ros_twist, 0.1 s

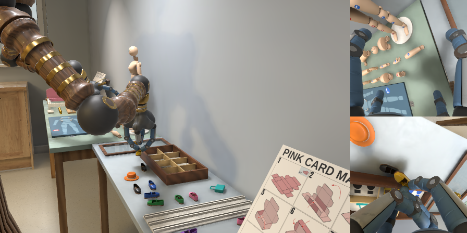R 547 9 82, 4 23 -97, 37 90 23, 0, tips 0 34 114, 11 1 175, 0 -8 140, -11 -1 176. L 447 467 180, 52 35 -78, 45 -89 -10, 195, tips 0 110 179, 110 0 179, 0 -110 179, -110 0 179. Base. Camera 278 -1301 500, 30 93 -21, 95 -31 0

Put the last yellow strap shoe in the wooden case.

right_twist: {linear: {x: 0.088, y: 0.000, z: 0.003}, angular: {x: 0.05, y: 0.00, z: -1.43}}
right_gripper: {position: 0.000}
right_thumb: {thumb_x: 0.000, thumb_y: 0.000, thumb_z: 0.000}
right_index: {index_x: 0.000, index_y: 0.000, index_z: 0.000}
right_middle: {middle_x: 0.000, middle_y: 0.000, middle_z: 0.000}
right_ring: {ring_x: 0.000, ring_y: 0.000, ring_z: 0.000}
left_twist: {linear: {x: 0.000, y: 0.000, z: 0.000}, angular: {x: 0.00, y: 0.00, z: 0.00}}
left_gripper: {position: 0.195}
left_thumb: {thumb_x: 0.000, thumb_y: 0.000, thumb_z: 0.000}
left_index: {index_x: 0.000, index_y: 0.000, index_z: 0.000}
left_middle: {middle_x: 0.000, middle_y: 0.000, middle_z: 0.000}
left_ring: {ring_x: 0.000, ring_y: 0.000, ring_z: 0.000}
cmd_vel: {linear: {x: 0.000, y: 0.000}, angular: {z: 0.00}}
